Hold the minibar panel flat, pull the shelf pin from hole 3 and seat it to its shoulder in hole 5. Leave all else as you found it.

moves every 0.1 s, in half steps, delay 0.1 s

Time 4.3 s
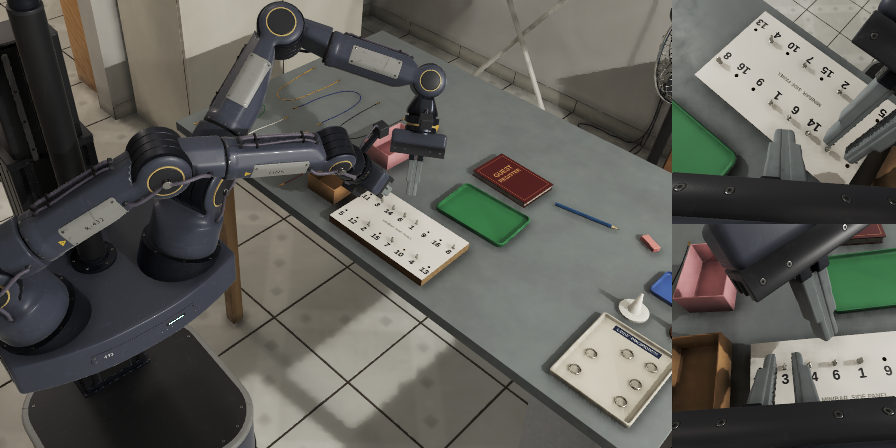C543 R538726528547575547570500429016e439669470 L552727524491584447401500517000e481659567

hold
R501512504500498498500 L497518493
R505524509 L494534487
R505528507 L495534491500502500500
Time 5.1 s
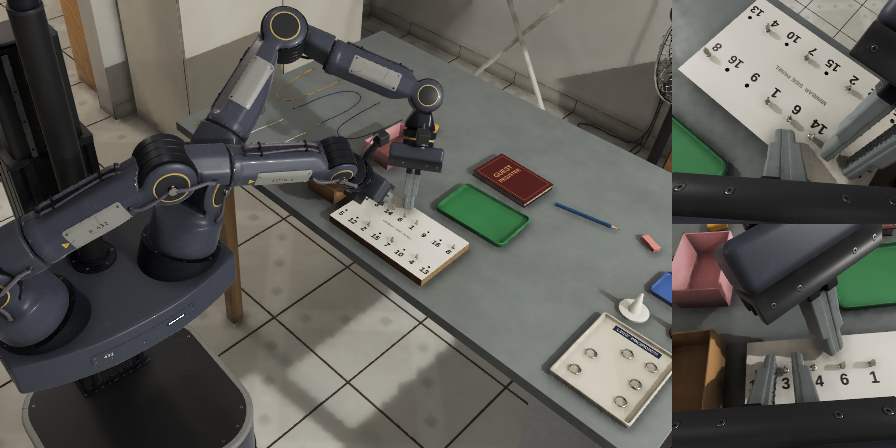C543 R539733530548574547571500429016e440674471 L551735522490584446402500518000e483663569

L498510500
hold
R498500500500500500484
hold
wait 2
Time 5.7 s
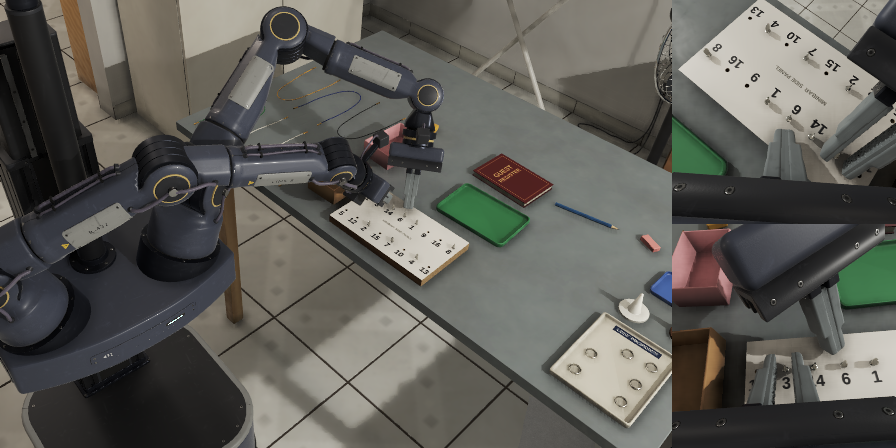C543 R539733530547574547571500429016e441674471 L551735522490584446402500518000e483663569

hold
hold
R498498500
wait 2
R498494500
R498490500
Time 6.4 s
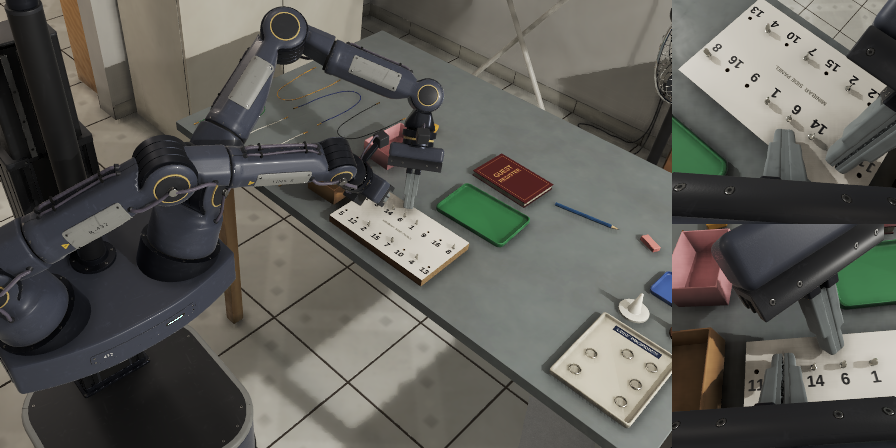C543 R539733530547574547571500429001e441674471 L551735522490584446402500518000e483663569

R498486500
R498480500
R498474500
R494474497
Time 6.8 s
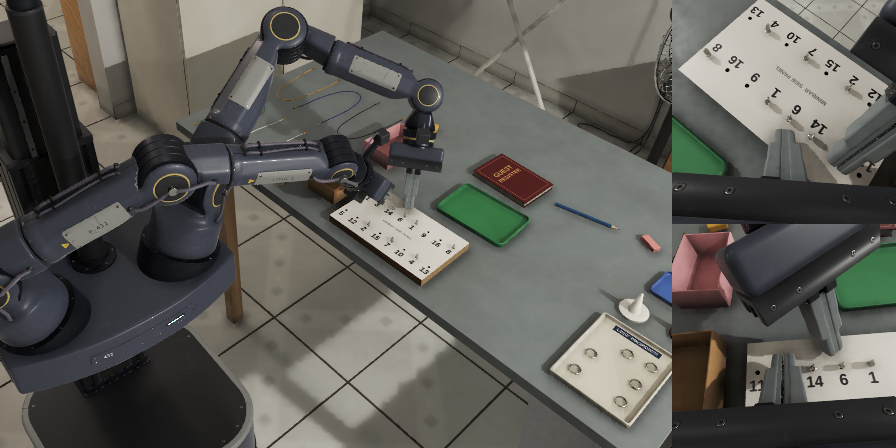C543 R539730530548574547571500429001e440673471 L551735522490584446402500518000e483663569

R485486493
R470488487
R447492479
R432498470
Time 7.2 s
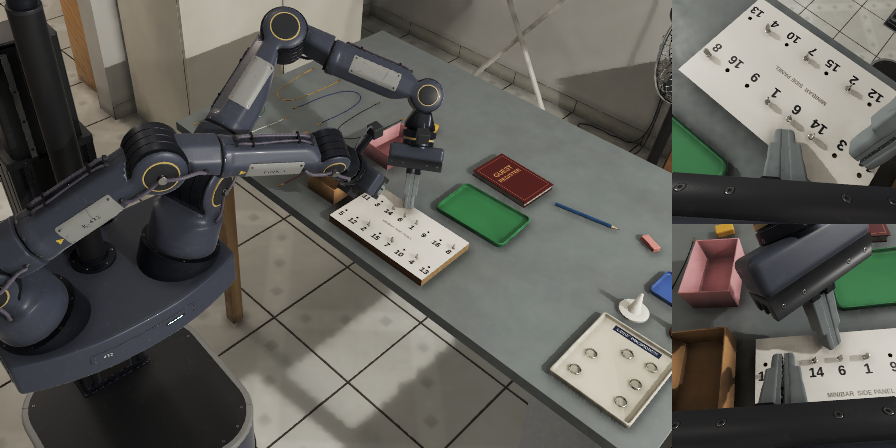C543 R532727527548574547571500429001e436663468 L551735522490584446402500518000e483663569

R434504471
R447508477
R464512486500498500500
R479510492
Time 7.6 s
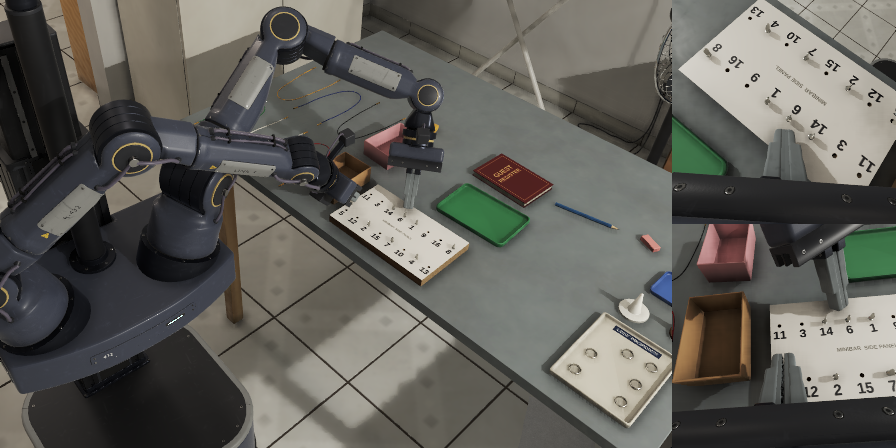C543 R521729522548574548571499430001e430652462 L551735522490584446402500518000e483663569

R490506496
hold
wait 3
R500500498
hold
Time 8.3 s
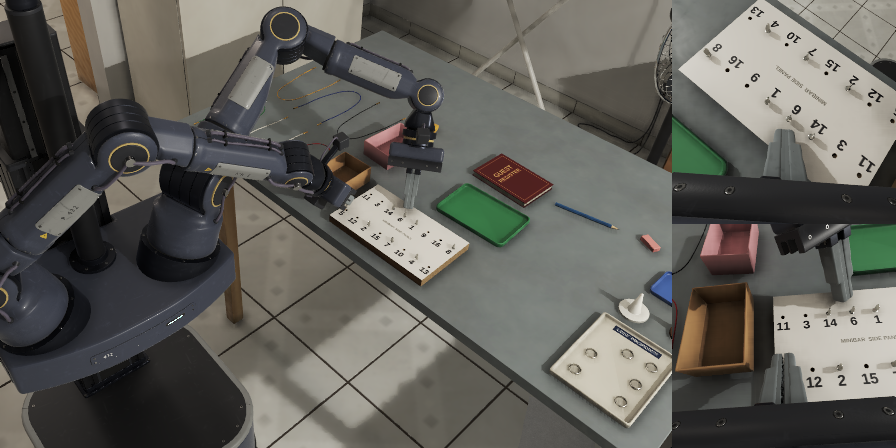C543 R519730522548574548571500430001e429652461 L551735522490584446402500518000e483663569

R500500500
hold
hold
hold
R500500498498502500500
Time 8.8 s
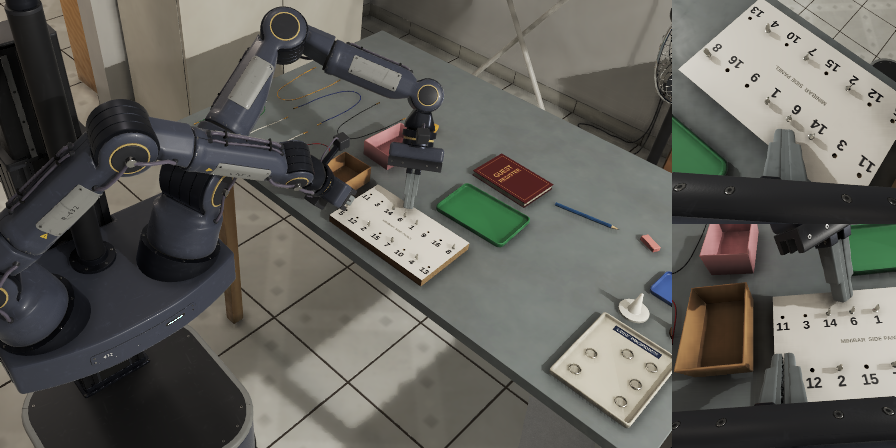C543 R520730522547574548571500430001e429652461 L551735522490584446402500518000e483663569

R500504498
R498506500
R498508500
R498510500
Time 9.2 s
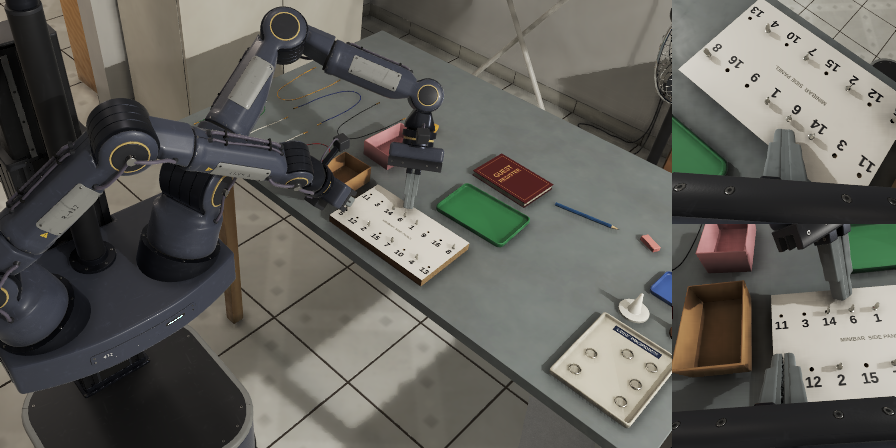C543 R520731522548574547571499429001e430652462 L551735522490584446402500518000e483663569

R500510500
hold
hold
R498512498
R498518498
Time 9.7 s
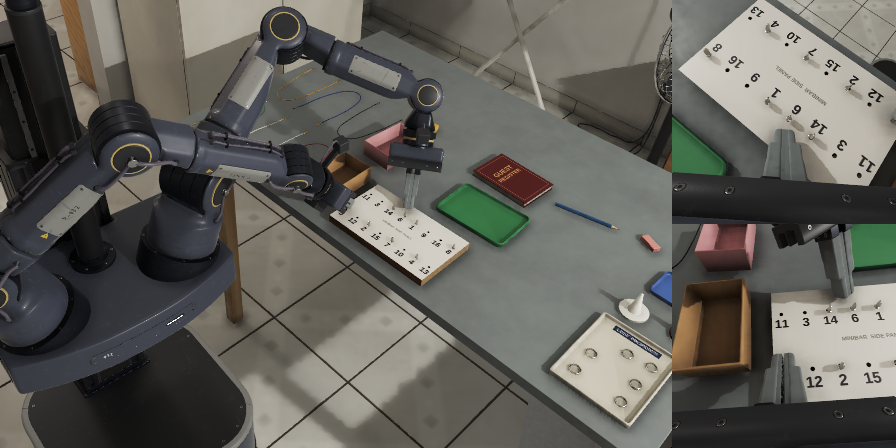C543 R520732522548574547571499429001e430653462 L551735522490584446402500518000e483663569

R498524498500500502500
R498526498
R498524498
R498514498
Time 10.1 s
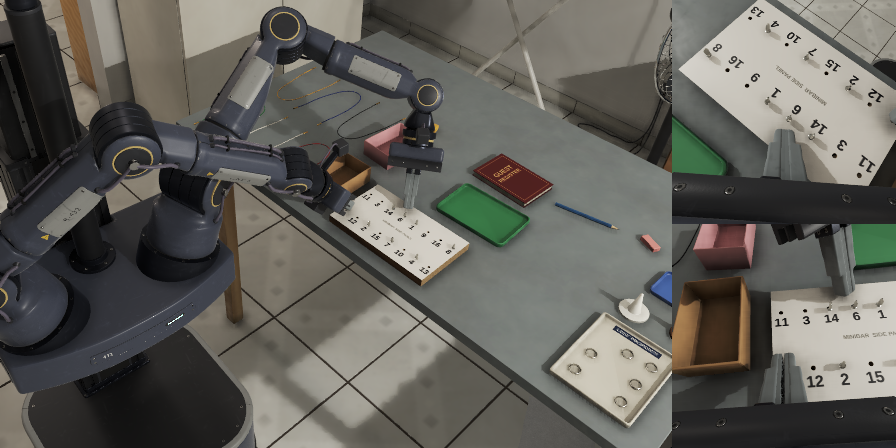C543 R520734522548573548571499429001e431653461 L551735522491584446402500518000e483663569

R498508498
R498502498
R498498498
R498496498
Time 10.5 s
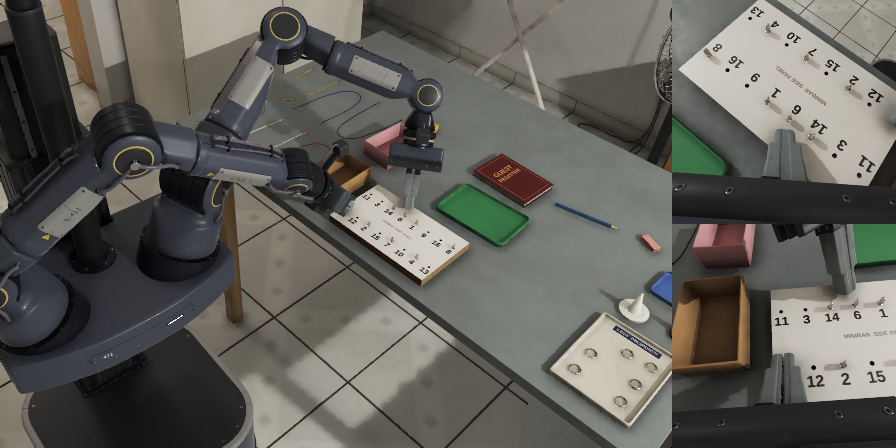C543 R520734522548574547571499429001e431653462 L551735522490584446402500518000e483663569

hold
R498494498
hold
hold
R498494498500500500515
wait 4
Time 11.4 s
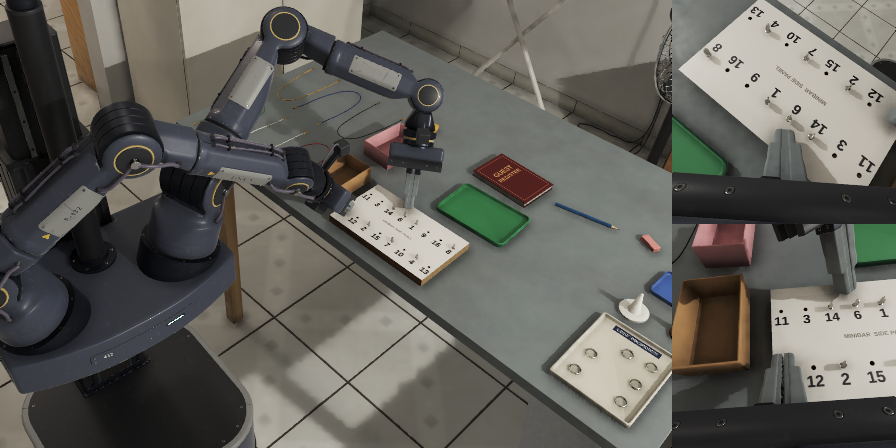C543 R520733522548574547571499429010e430653462 L551735522490584446402500518000e483663569

hold
R498494500 L498500500
R496484497 L500482502
R489466490 L500460510
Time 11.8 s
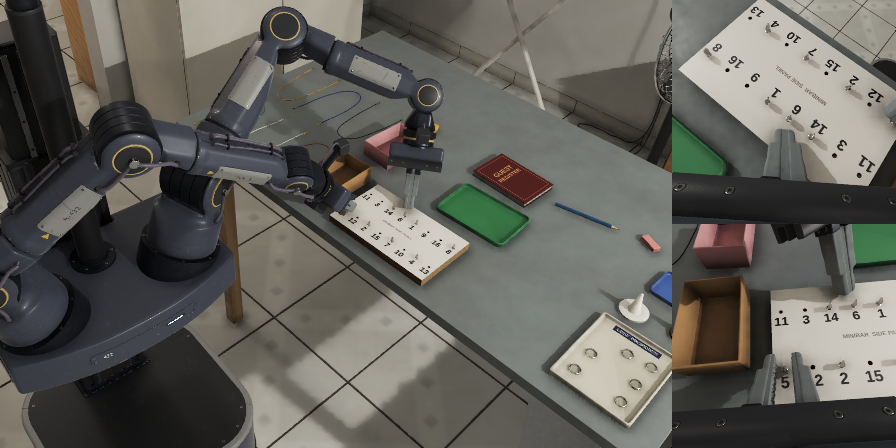C543 R520732522547574547571500429016e429652462 L551734523490584446402500518000e483662569

R479450482 L501446520
R467438470500500500540e465456470 L504442539500500500540
R456434458500500500540 L508444558500500500540
R451436451500500500540 L509450566500500500540
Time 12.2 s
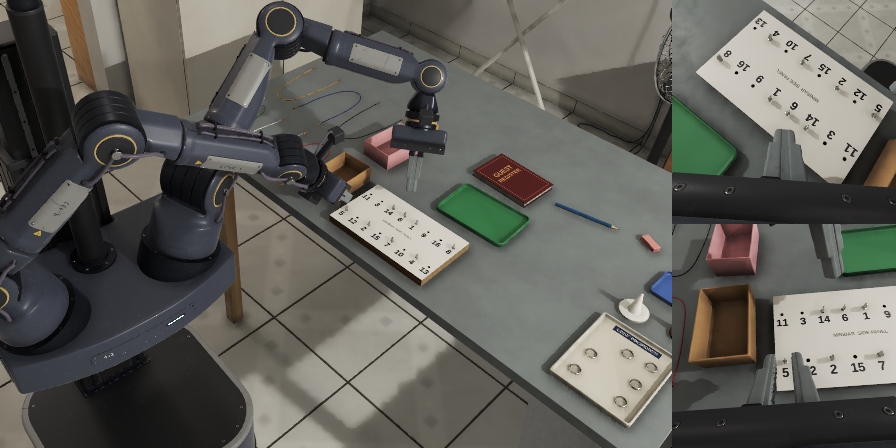C543 R515721517548574547571499429016e421643456 L552723529490584447402500518000e481659568

R449442453500500500540 L509460568500500500540
R458458462500500500540 L507474556500500500540
R472472473500500500528 L506484539500500500540
R483484483 L502490523500500500530
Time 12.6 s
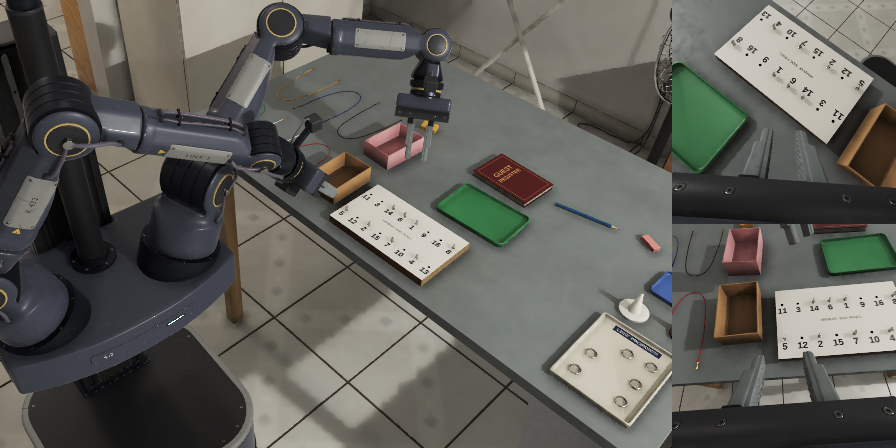C543 R505710508548574547571499429054e411634448 L555715543491584446402500518038e482662568

hold
hold
hold
L498498500
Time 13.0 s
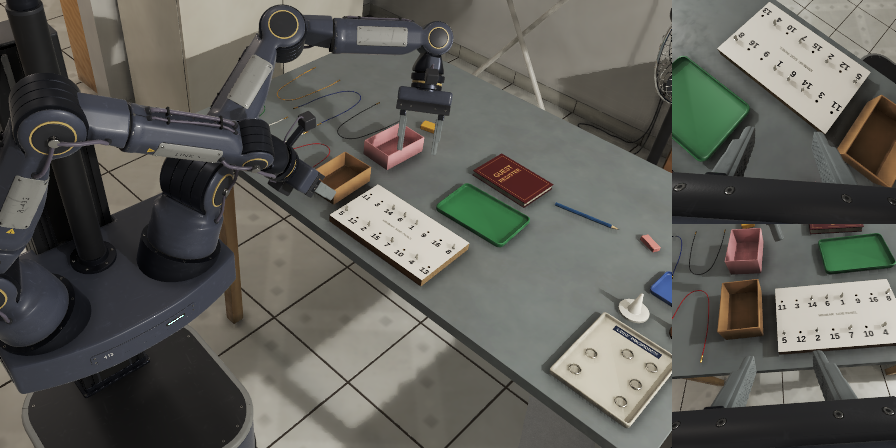C543 R504709506548574547571499429060e410634448 L555715545490584446402500518060e482662568

hold
hold
hold
hold
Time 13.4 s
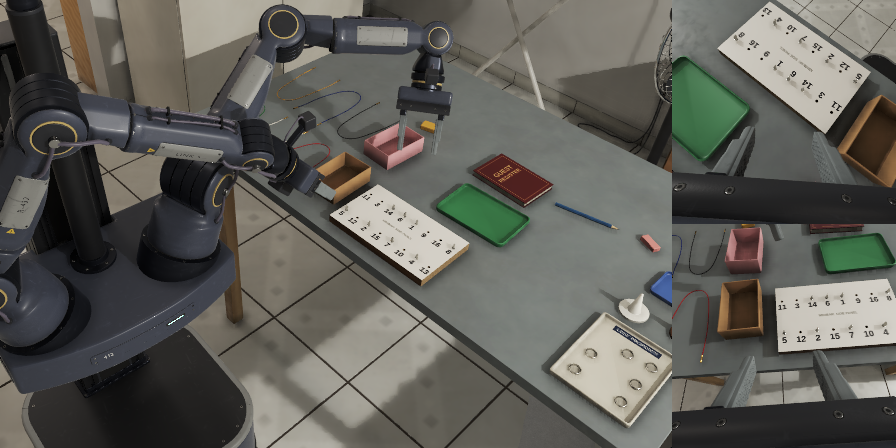C543 R504709506548574547571499429060e410634448 L555715545490584446402500518060e482662568

hold
hold
hold
hold
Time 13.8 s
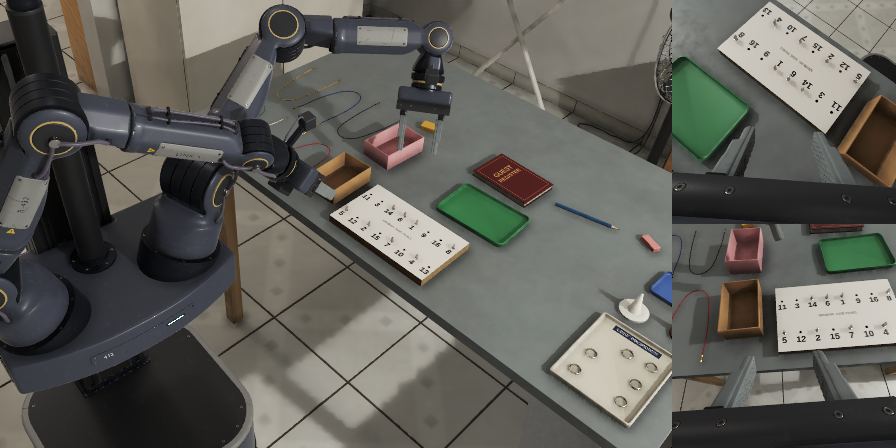C543 R504709506548574547571499429060e410634448 L555715545490584446402500518060e482662568

done
